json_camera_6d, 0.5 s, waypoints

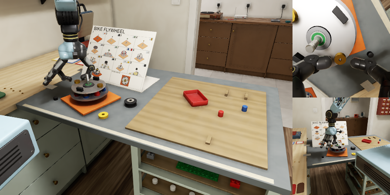R -316 -81 955, -3 89 46, -94 14 -33, 35, tips 0 -31 158, 30 125 157, 0 28 160, -30 122 159. Camera 474, -2 -88 -48
{"arm": {"position": [-0.316, -0.081, 0.955], "rotation": [0.352, 0.438, -0.827, -0.935, 0.138, -0.325], "gripper": 0.035, "thumb": [0.000, -0.031, 0.158], "index": [0.030, 0.125, 0.157], "middle": [0.000, 0.028, 0.160], "ring": [-0.030, 0.122, 0.159]}}

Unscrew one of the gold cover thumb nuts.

{"arm": {"position": [-0.315, -0.066, 0.963], "rotation": [0.352, 0.438, -0.827, -0.936, 0.138, -0.325], "gripper": 0.035, "thumb": [0.000, -0.031, 0.158], "index": [0.030, 0.124, 0.157], "middle": [0.000, 0.028, 0.161], "ring": [-0.030, 0.126, 0.156]}}
